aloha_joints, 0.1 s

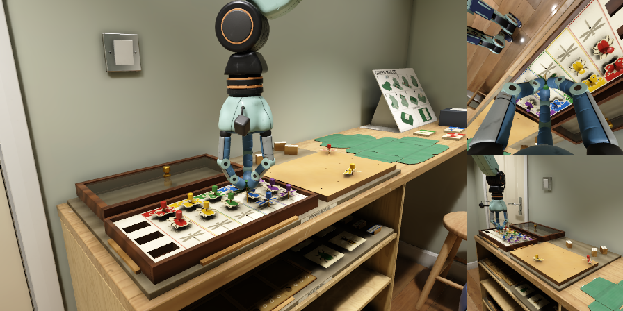R joints -29 13 114 -7 46 19, 358 199 98, 0 -1 -100, 97 25 0, 5, tips 0 -9 146, 10 6 146, -10 5 146. Torso joints 247. Base. Camera -35 561 291, 74 -62 -27, -65 -76 -3
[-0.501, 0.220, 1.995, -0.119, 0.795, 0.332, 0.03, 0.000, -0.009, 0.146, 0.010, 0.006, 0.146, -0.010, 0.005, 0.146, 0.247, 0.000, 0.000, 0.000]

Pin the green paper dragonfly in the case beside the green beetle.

[-0.503, 0.236, 2.003, -0.109, 0.766, 0.313, 0.00, 0.000, 0.005, 0.138, -0.009, -0.004, 0.133, 0.009, -0.005, 0.134, 0.247, 0.000, 0.000, 0.000]
